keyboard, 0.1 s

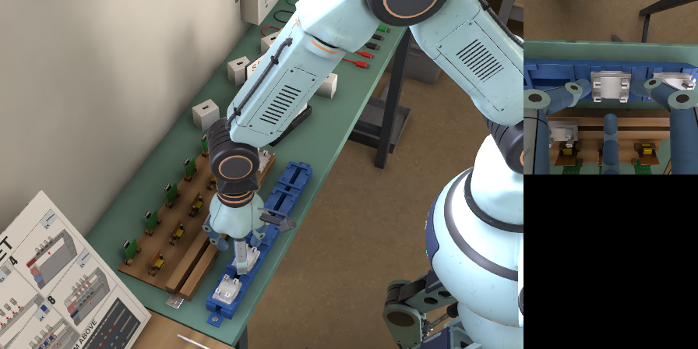R -42 983 661, 1 100 -3, -80 -1 -59, 49, tips 0 -33 147, 28 16 147, -28 16 147. Base. Camera 1031, 0 76 65, 100 0 0

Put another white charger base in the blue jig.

> r3 x1
